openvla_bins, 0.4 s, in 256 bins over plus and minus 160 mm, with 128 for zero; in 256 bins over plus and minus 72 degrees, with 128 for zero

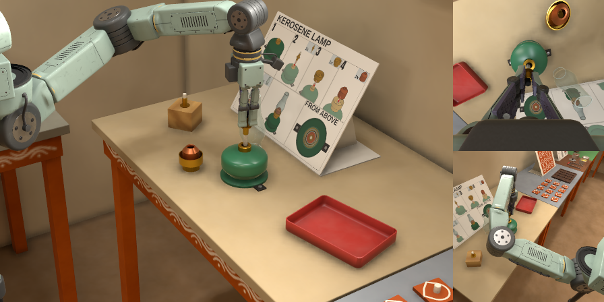R 45 -79 1750, 0 87 49, -30 -47 83, 11. Camera 959, 1 -87 -50

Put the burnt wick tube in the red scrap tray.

158 144 89 133 135 115 0
